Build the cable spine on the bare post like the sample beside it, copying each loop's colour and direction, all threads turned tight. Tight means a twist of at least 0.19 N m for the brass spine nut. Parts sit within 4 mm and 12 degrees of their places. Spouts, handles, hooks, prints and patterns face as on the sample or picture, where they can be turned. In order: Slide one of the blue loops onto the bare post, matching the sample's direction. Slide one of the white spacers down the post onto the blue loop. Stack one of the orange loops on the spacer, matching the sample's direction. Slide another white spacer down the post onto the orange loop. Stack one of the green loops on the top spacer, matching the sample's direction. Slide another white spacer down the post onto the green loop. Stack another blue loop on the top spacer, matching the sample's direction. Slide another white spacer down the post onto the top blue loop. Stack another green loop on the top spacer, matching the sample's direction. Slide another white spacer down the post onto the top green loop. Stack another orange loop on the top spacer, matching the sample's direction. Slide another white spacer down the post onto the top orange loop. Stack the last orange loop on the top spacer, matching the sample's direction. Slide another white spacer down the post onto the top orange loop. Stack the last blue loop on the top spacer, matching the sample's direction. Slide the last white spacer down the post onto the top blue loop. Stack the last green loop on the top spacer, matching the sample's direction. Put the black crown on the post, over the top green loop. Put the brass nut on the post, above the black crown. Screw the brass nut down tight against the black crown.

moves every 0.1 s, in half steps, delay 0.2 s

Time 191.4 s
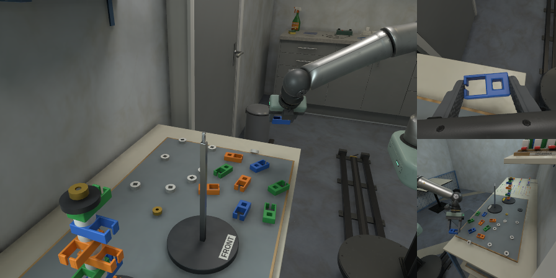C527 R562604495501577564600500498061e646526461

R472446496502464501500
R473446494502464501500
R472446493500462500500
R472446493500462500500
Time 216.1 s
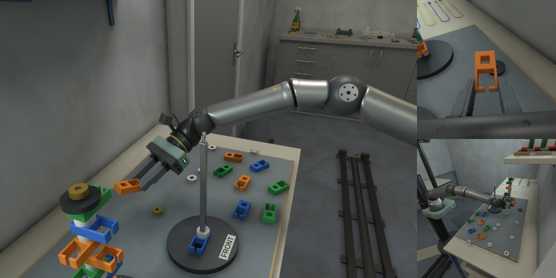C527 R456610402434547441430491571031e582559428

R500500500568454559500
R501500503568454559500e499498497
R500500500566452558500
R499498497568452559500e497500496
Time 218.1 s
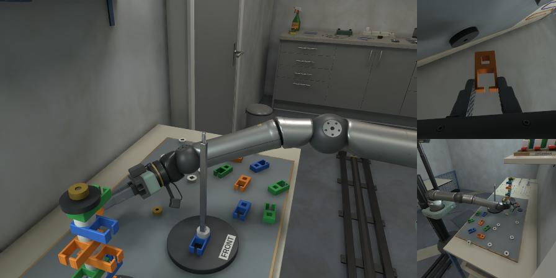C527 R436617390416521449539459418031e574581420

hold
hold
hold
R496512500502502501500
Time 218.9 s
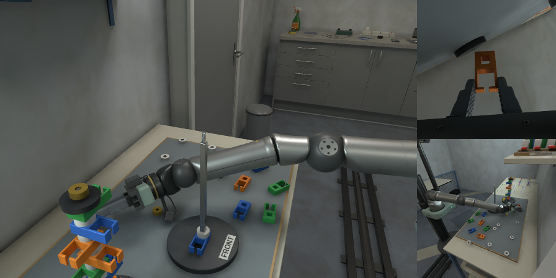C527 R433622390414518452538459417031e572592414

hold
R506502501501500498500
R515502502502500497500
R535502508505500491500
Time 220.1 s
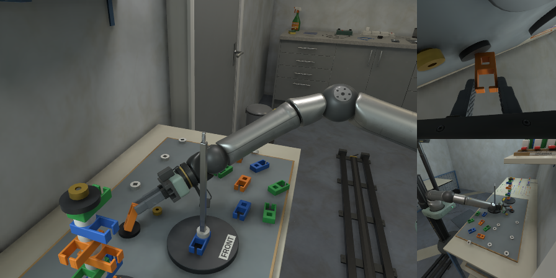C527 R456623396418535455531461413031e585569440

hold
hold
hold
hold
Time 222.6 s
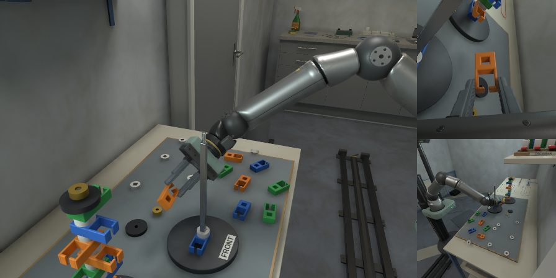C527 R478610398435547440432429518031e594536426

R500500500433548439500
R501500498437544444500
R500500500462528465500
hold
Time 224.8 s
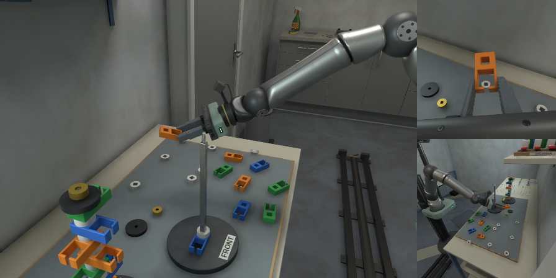C527 R479594440408539493487487598031e608524431

R507500513502506501500e502496497
R502500505e501498498
Re501500498
hold
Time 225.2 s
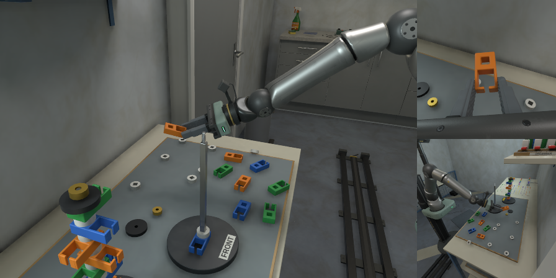C527 R481594444407538499493486599031e610522430

R500498500
hold
R503500504
R509502512499504497500
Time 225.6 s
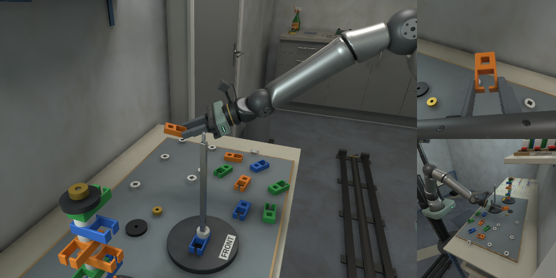C527 R481594444407538499493486599031e610522430

R519506522497510494500e514492508
R530508533495516488500e523490515
R542514540494518485500e528488516
R550518537494516483500e530486512
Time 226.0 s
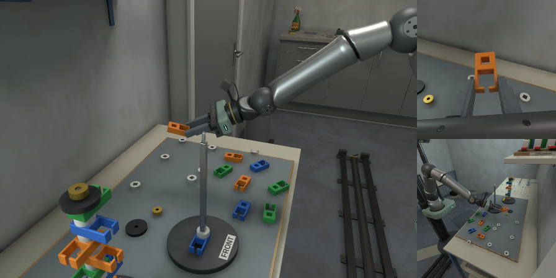C527 R484594448409541504498487599031e611521431

R557522532492516482500e532484509
R561522525490514481500e534482505
R565524516490512481500e531482502
R564524509490508481500
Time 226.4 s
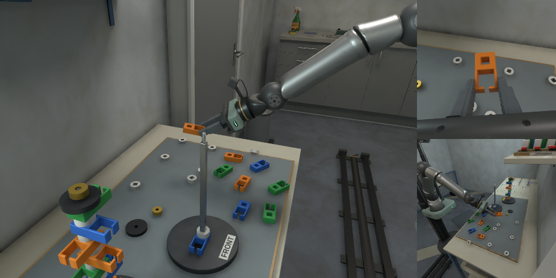C527 R495599455416553512510492599031e618518434

R560522499490506481500
R551518494491504483500
R543514490492502486500e517486487
R534510489494500490500e511488485
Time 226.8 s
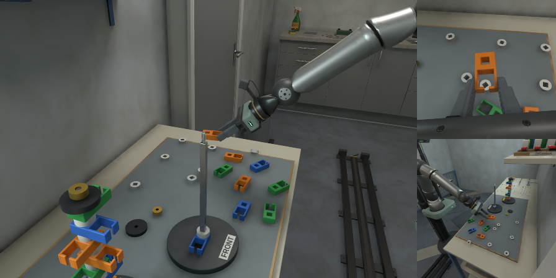C527 R509603457425565513515497599031e625514433

R519506490497498494500
R509504496
hold
hold
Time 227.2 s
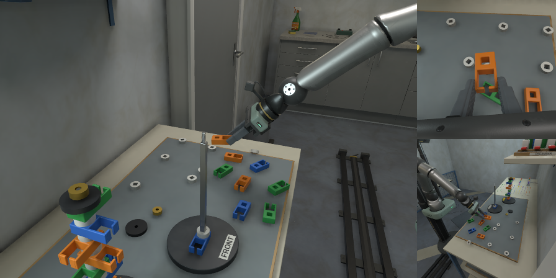C527 R515605455430571510514500599031e628511431

hold
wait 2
R500494500
R500480500e498480495
R500464500e498462495
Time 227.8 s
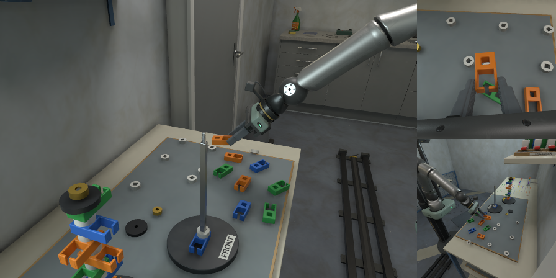C527 R515605455430571510514500599031e628511431

R500452500e500454496
R500450500e502456497
R500456500e501458498
R500466500e498462503
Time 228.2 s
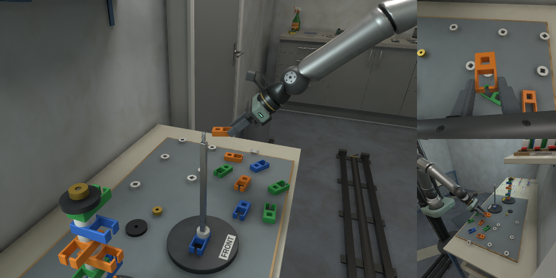C527 R515597455430571510514500599031e628504430

R500480500e496470507
Re497488505
hold
hold
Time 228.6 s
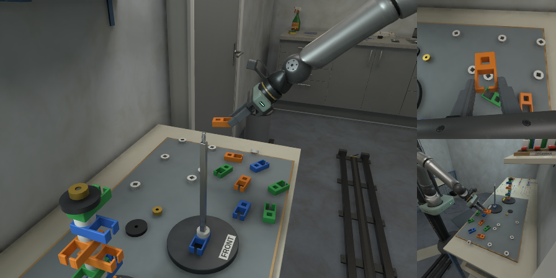C527 R515590455430571510514500599031e628496430

hold
hold
R497490489500494500500
R495480476500488500500
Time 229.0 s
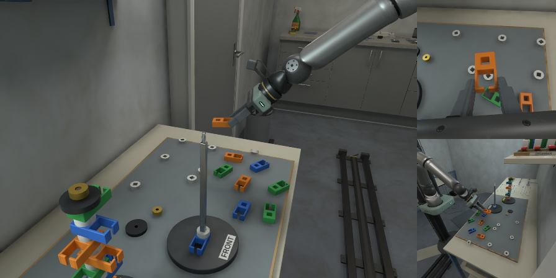C527 R515590455430571510514500599031e628496430

R490466460500478500500
R486456448501470503500e526502526
R485454441500464504500e524508534
R484454438498462503500e519510531
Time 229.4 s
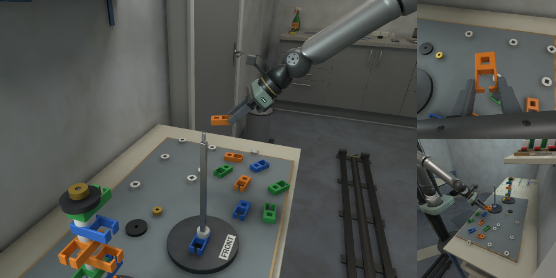C527 R514585448429570502502500600031e630496431

R483454437499462502500e509512528
R483456437499462502500
R484462438499462502500
R484466438498462503500
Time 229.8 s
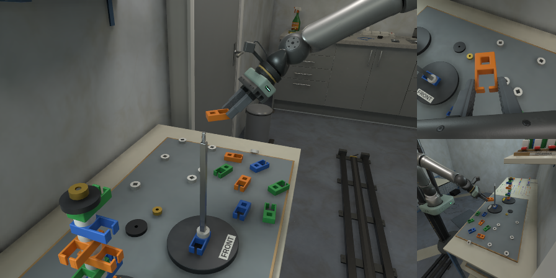C527 R510575434430569481474500597031e634497437

R484466438498462503500
R483470440499462502500
R484472438499462502500
R485474441497464501500
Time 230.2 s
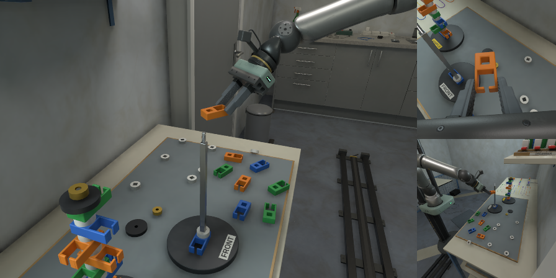C527 R507567421437568461447500585031e631501442

R485478441497464501500
R483482440498462503500
R484484443498462503500
R486484444497464501500
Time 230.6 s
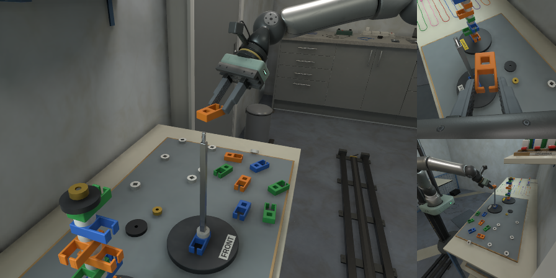C527 R504562408450567444425500567031e623508445

R486488444497464501500
R487492449497466501500
R491496463497476501500
R494498474500484500500
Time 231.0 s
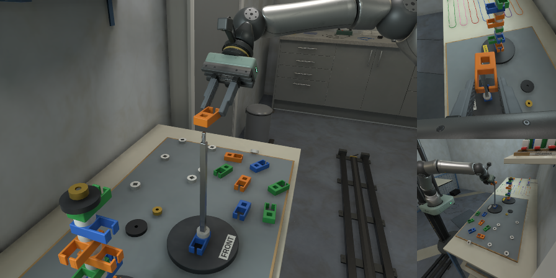C527 R501559395467565432410500543031e611516444

R498498487500492500500
hold
hold
hold
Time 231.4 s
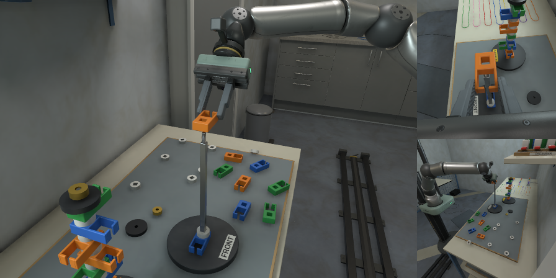C527 R500558390475565428406500533031e604520442

R501510498
R501520498500498500500
R500528500
R500530500
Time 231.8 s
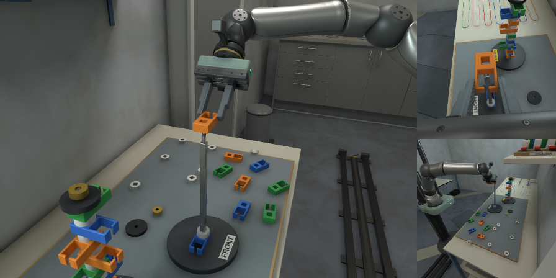C527 R500560390475565428406500533031e605520442

R502526501
R500518500
R500514500
R500510500
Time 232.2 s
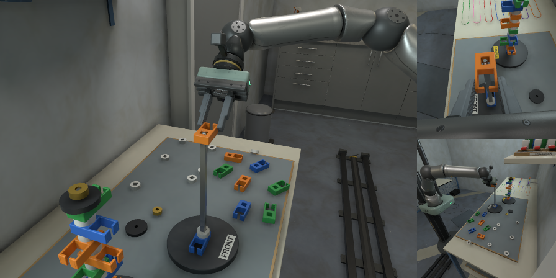C527 R500566390475565428405500533031e604523443

R500506500
hold
hold
hold
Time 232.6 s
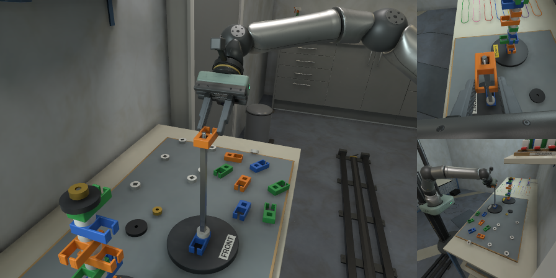C527 R500567390475565428405500533031e604523444

R500516500
R500538500
R500564500
R500584500
R500594500
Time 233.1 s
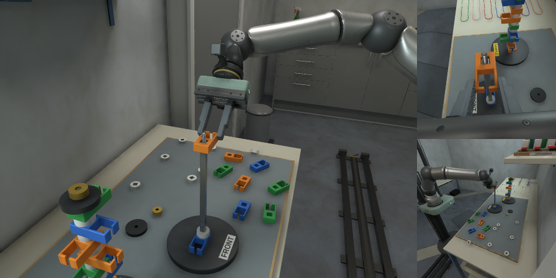C527 R500571390475565428405500533031e604525445

R500598500
R500598500
R500598500
R500598500
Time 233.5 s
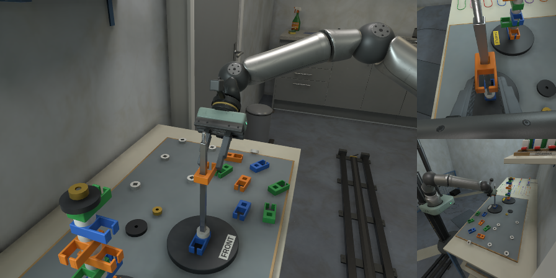C527 R500591390475565428405500533031e601533449

R500596500
R500584500
R500568500
R500544500
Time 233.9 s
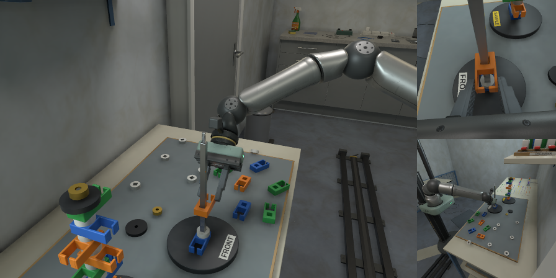C527 R500613390475564428405500532031e597544451

R500524500
R500510500
hold
hold
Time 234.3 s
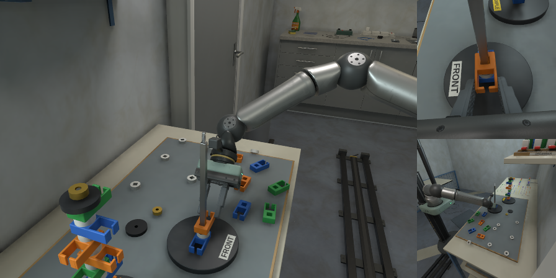C527 R500624390475565428405500533031e595550452

R500500500500500500515
hold
hold
hold
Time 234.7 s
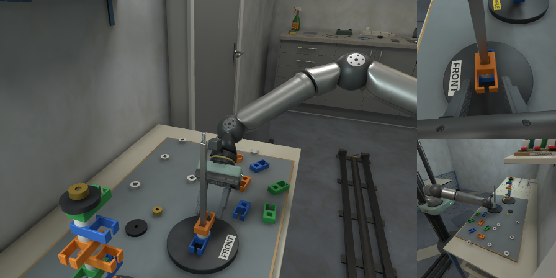C527 R500624390475565428405500533046e595551452

R502494508
R507482520
R508474539500504500500
R506470563503510499500
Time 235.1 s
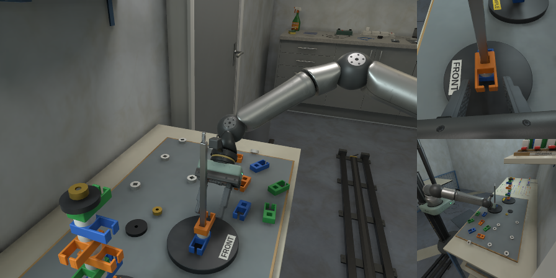C527 R500623392475565428405500533046e596550452

R499478582505520498500
R488492590506530497500
R480504592507534495500
R477506597507536495500
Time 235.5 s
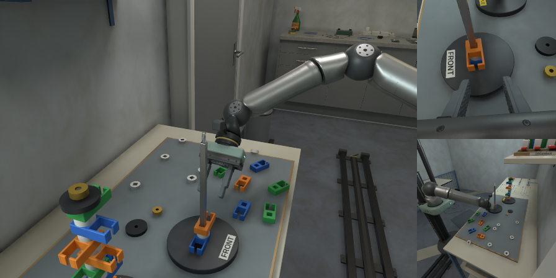C527 R501618406468567433410500543046e602545456

R478508600507538495500
R478508600508538493500
R477508597508536493500
R479512594507536492500
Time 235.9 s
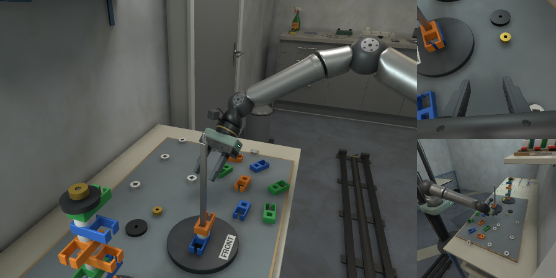C527 R495619428454572448425500566046e605541458

R484516578506530494500
R489522549504520497500
R494520527503510499500
hold
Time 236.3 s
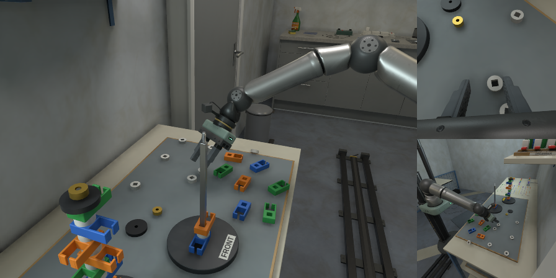C527 R491622446447576463443500582046e604540456

R499502502
hold
hold
R492512493
R485524487
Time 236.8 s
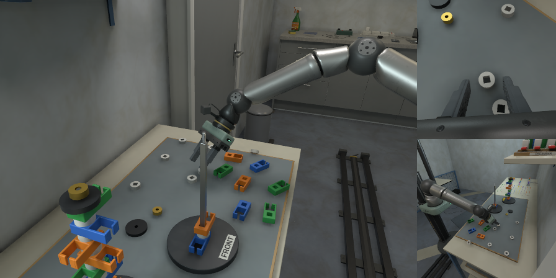C527 R491624449446576465445500584046e604541456

R478540483501502498500
R478546485
R485540489
R494526499
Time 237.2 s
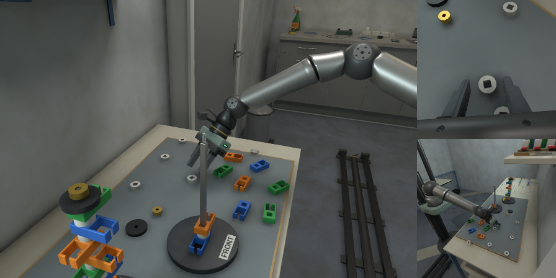C527 R488629446446577465446500584046e600545455

R500512500
hold
hold
hold
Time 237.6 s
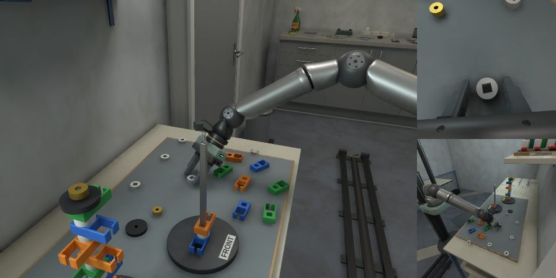C527 R486636445446577466446500584046e598550454

hold
R500500500498500499460
R500500500498500499460
R500500500500500500465
hold
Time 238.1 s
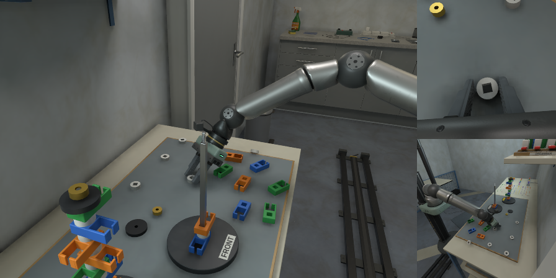C527 R486636445446577465446500584029e598550454

R500498500
R500486500
R501470498
R501444489500508500500
R502424476500518500500
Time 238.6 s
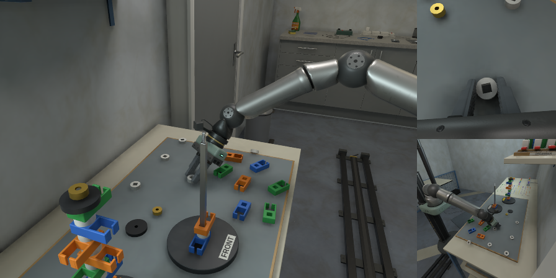C527 R486634445446577465446500584028e598549454

R505412464500526500500
R504410456500530500500
R505410455500534500500
R504412452500534500500
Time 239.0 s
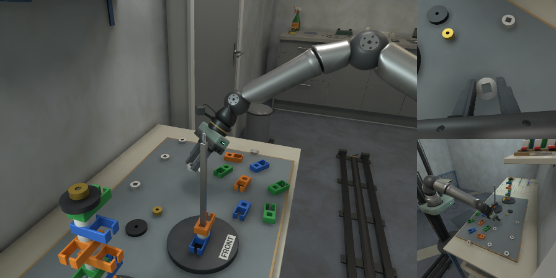C527 R486619440442577472457500590028e601533449

R505414450501534498500
R504416447501534498500
R506416444500536500500
R506418444500536500500
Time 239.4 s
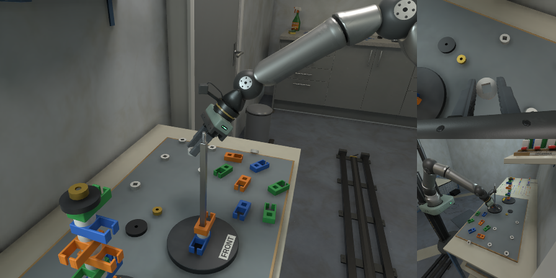C527 R488600430437577488481500598028e604512430

R507418442501534498500
R507420439501532498500
R509424436500532500500
R510430430500532500500
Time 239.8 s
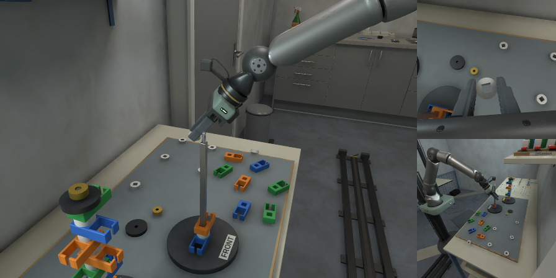C527 R489581417436577505508500600028e608498403

R511436424500532500500
R513446420500530500500
R515460417500524500500
R515472417500518500500
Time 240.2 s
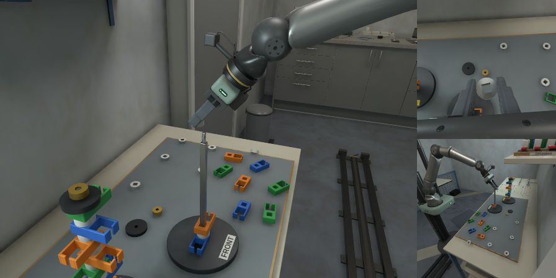C527 R492566402439577520531500595028e614494382

R511488435500512500500
R507498458
R504502481500502500500
R501502494
